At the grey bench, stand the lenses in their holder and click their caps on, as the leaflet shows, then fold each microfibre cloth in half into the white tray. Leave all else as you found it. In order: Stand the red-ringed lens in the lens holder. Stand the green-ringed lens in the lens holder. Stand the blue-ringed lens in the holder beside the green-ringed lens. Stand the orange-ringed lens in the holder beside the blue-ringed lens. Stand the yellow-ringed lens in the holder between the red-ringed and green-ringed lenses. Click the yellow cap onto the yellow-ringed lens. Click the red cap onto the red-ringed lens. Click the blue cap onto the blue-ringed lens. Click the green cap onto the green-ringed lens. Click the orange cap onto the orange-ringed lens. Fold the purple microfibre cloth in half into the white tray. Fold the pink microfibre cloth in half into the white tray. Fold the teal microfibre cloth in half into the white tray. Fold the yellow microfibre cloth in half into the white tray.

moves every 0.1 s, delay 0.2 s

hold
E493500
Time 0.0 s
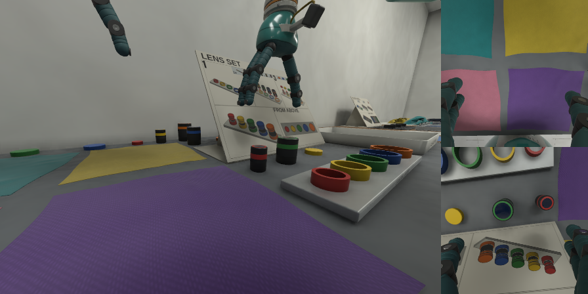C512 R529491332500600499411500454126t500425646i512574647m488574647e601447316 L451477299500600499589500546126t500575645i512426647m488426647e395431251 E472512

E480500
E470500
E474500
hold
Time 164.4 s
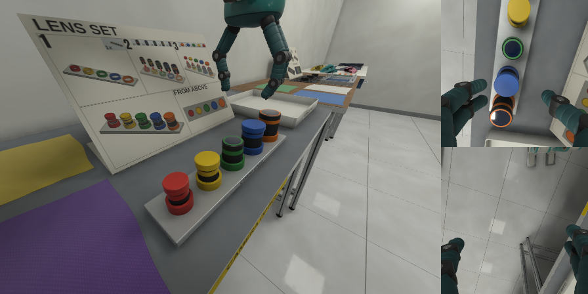C532 R599486271500600500406500534126t500425646i512574647m488574647e633454210 L513511320500600500416500555070t500544645i512457647m488458647e438454314 E520532

L459490488500498501500
L460490488499497501500
L460490488499497500500
L459490488500498500500
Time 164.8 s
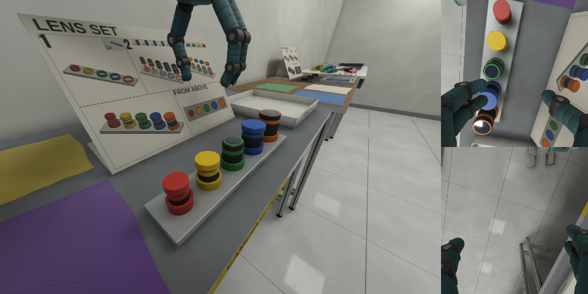C532 R599487271500600500406500534126t500425646i512574647m488574647e633454210 L493505314500600500414500551070t500544645i512457647m488458647e416450309 E520532

L459490488500498501500
L460490488499497501500
L460490488
L459491489500498500500
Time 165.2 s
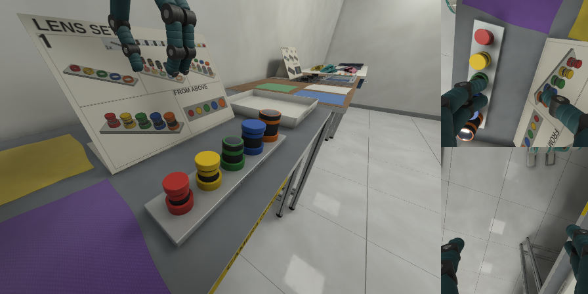C532 R599487271500600500406500534126t500425646i512574647m488574647e633454210 L477501309500600500413500549070t500544645i512457647m488458647e402447302 E520532

L458492490500497500500
L458493492499496501500
L458495494499494501500
L457497496500492500500
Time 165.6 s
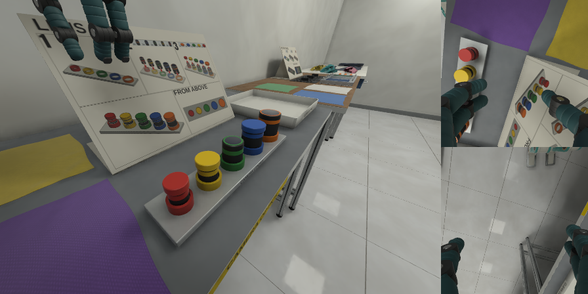C532 R599487271500600500406500534126t500425646i512574647m488574647e633454210 L459497304501600500411501545070t500544645i512457647m488458647e385442286 E520532

L457498498500491500500
L456499499499491501500
L457500500500491501500e487492458
L457500501500490500500
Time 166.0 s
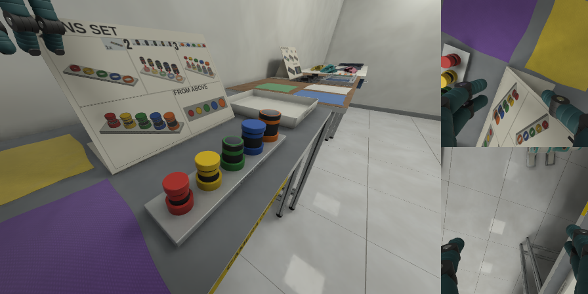C532 R599486271500600500406500534126t500425646i512574647m488574647e633454210 L437496302501600500406501533070t500544645i512457647m488458647e372435261 E520532

L456500501500490500500
L456501500500491501500
L457502501500491501500
L457504504500490500500e499498477
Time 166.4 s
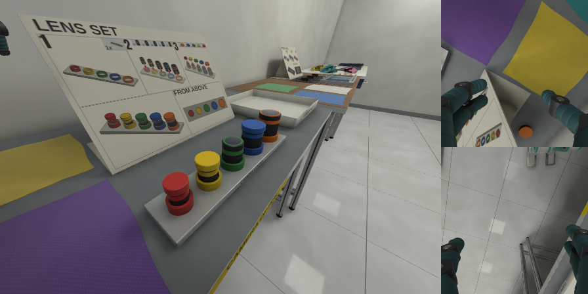C532 R599487271500600500406500534126t500425646i512574647m488574647e633454210 L420496303501600500402501520070t500544645i512457647m488458647e370432247 E520532

L458506506500490500500
L459509508500490500500
L459512510500490501500
L460514512500489501500
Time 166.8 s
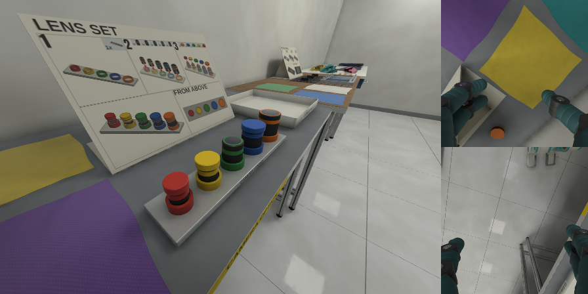C532 R599487271500600500406500534126t500425646i512574647m488574647e633454210 L401497304501600499400501506070t500544645i512457647m488458647e369431237 E520532

L461515513500489501500e499503505
L462515513501489500500
L462515511501490500500
L461516507500489501500
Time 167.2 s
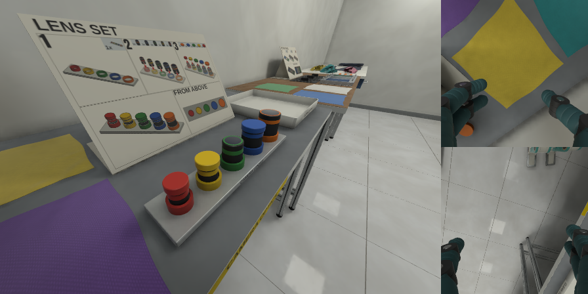C532 R599487271500600500406500534126t500425646i512574647m488574647e633454210 L381504310501600499401500487070t500544645i512457647m488458647e369431238 E520532

L461516502500490501500
L460515496500491501500
L461514489501491500500e498503495
L462513484501492500500e498503492
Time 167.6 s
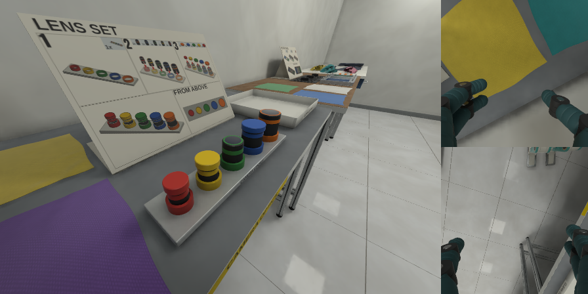C532 R599486271500600500406500534126t500425646i512574647m488574647e633454210 L364511312501600499404500472070t500544645i512457647m488457647e369431241 E520532

L464512480500492500500e499502492
L465513478500492501500e499501493
L465513478500493501500e499502493
L465512476500493500500
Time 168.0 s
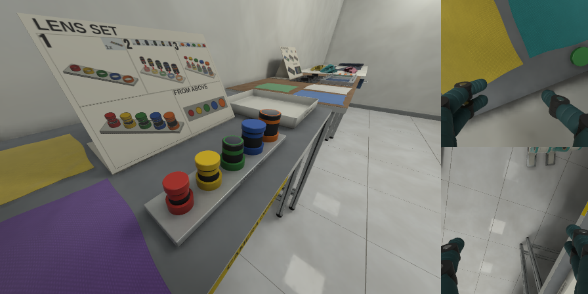C532 R599486271500600500406500534126t500425646i512574647m488574647e633454210 L349516305501600499408501461070t500544645i512457647m488458647e369432238 E520532

L467513476500494500500
L468512475500496501500
L470512475500497500500
L473512476500497500500e496508496
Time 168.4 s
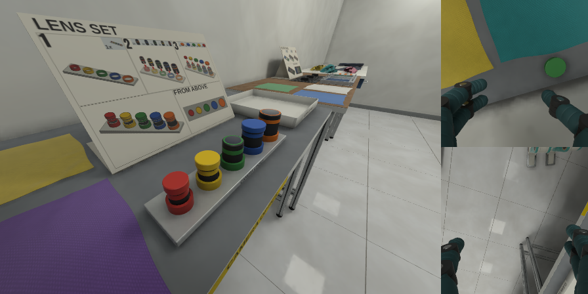C532 R599486271500600500406500534126t500425646i512574647m488574647e633454210 L334522295501600500412500452070t500544645i512457647m488457647e368433236 E520532

L478512481500498501500e497508497
L483512486500498501500
L489512490
L492512493
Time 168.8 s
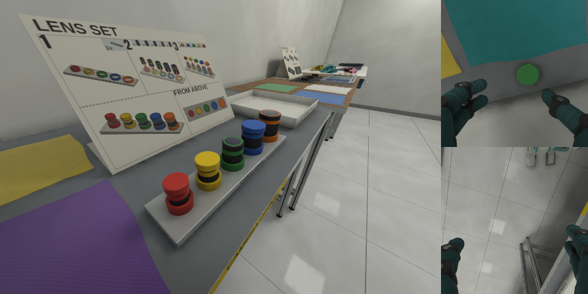C532 R599486271500600500406500534126t500425646i512574647m488574647e633454210 L322527285500600500414500448070t500544645i512457647m488457647e367436235 E520532

L495514496
L497515498
L499515500
L500513500
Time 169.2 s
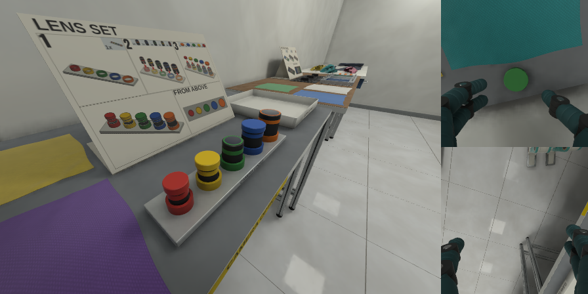C532 R599486271500600500406500534126t500425646i512574647m488574647e633454210 L318534281500600500415500448070t500544645i512457647m488457647e366440237 E520532

L500508500
hold
hold
hold
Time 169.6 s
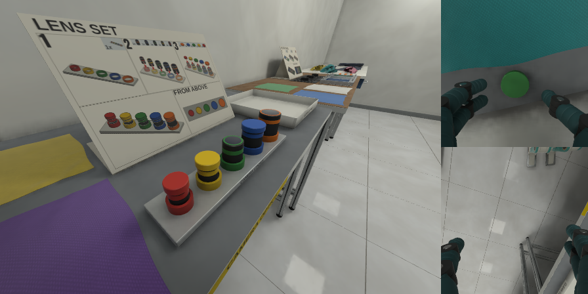C532 R599486271500600500406500534126t500425646i512574647m488574647e633454210 L318538281500600500415500448070t500544645i512457647m488457647e366441239 E520532

L500504501
L499508502
L499510502
L500510502
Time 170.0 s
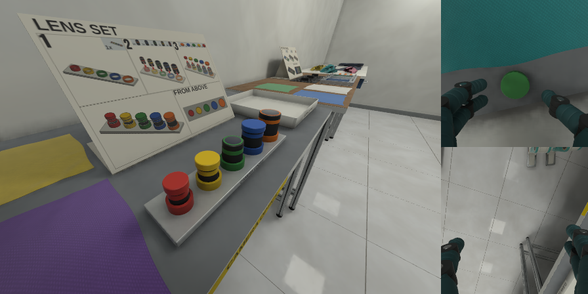C532 R599486271500600500406500534126t500425646i512574647m488574647e633454210 L317540282500600500415500448070t500544645i512457647m488457647e365442240 E520532

L500508502500500499500e502499517
L499509501e506493529
L500510500e506495527
L500509499e504499518
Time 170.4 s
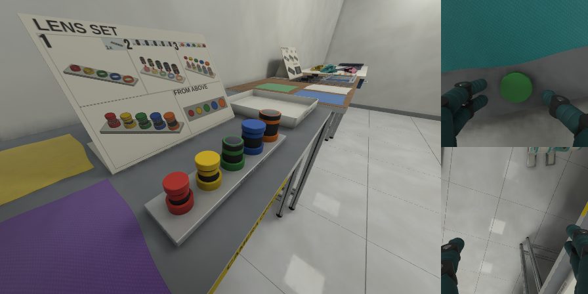C532 R599486271500600500406500534126t500425646i512574647m488574647e633453210 L317544282501600500415501448070t500544645i512457647m488457647e367441248 E520532

L500506499e502501509
L499503500e502500506
L500503500500500501500e502499505
hold
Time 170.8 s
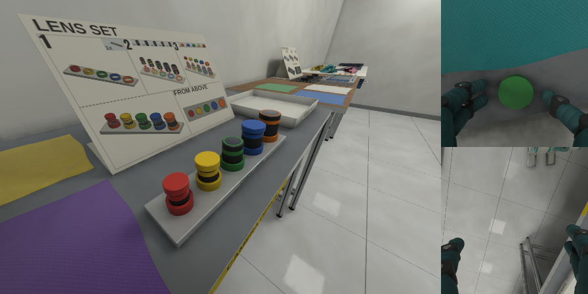C532 R599487271500600500406500534126t500425646i512574647m488574647e633454210 L317547282501600500415500448070t500544645i512457647m488457647e368442254 E520532

L500502500
hold
hold
hold
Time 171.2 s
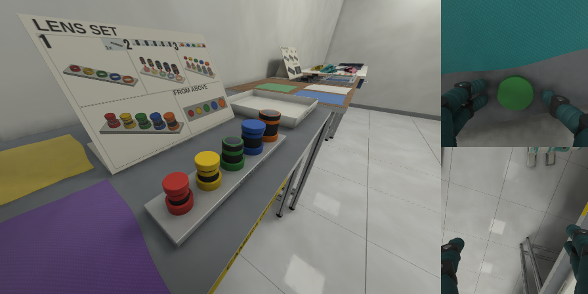C532 R599487271500600500406500534126t500425646i512574647m488574647e633454210 L317547282500600500415500448070t500544645i512457647m488457647e368441254 E520532

L500502500
L500503500
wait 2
Lt500496500i500504500m500504500
Lt500495500i500505500m500505500
hold
Lt500495500
Lt500495500i500505500m500505500
Lt500495500
Lt500498500i500502500m500502500
Lt500494500i500504500m500504500
Lt500490499i500507500m500507500
hold
Lt500491499i500508500m500508500
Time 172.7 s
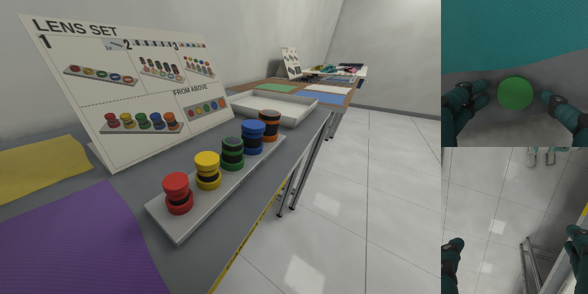C532 R599487271500600500406500534126t500425646i512574647m488574647e633454210 L317547282500600500415500447066t500541646i512458646m488459647e368442255 E520532

Lt500493499i500509499m500509499
Lt500494499i500509499m500509499
Lt500494499i500509499m500509499
L500502500t500494500i500507500m500507500
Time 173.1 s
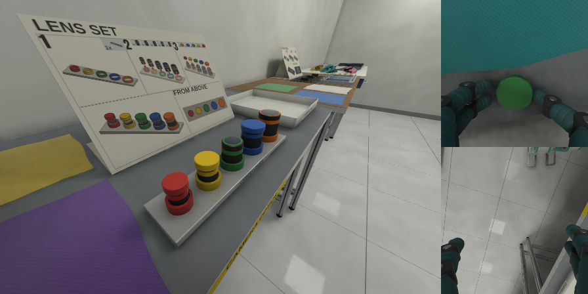C532 R599487271500600500406500534126t500425646i512574647m488574647e633454210 L317547282500600500415500447050t500532644i512464646m488464646e368442255 E520532

Lt500494500i500506500m500507500
Lt500495500i500506500m500507500
L499500500t500494499i500507499
L499497500i500507499m500507499e501497500
L500495500t500493498i500507499e501496500
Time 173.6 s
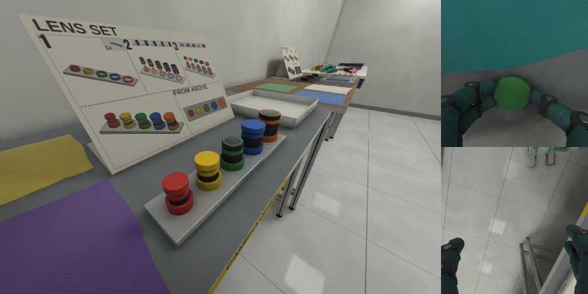C532 R599487271500600500406500534126t500425646i512574647m488574647e633454210 L317547282500600500415500448042t500528645i512469646m488470646e368442255 E520532

L501494499e501495499
L500494499
L500493500
L501491500
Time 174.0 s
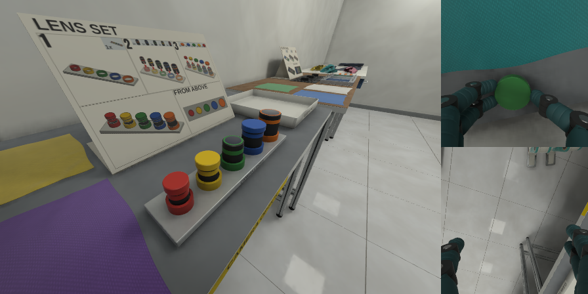C532 R599486271500600500406500534126t500425646i512574647m488574647e633453210 L317545282500600500415500447040t500528645i512470646m488471646e368439254 E520532

L501488499
L501487499
L501487500
L500492500
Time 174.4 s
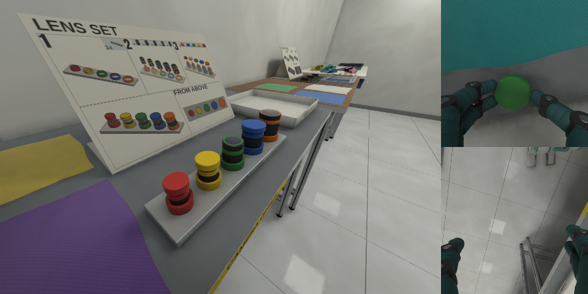C532 R599486271500600500406500534126t500425646i512574647m488574647e633454210 L317541282500600500415500447040t500528645i512470646m488471646e369436251 E520532

hold
hold
hold
L501492500
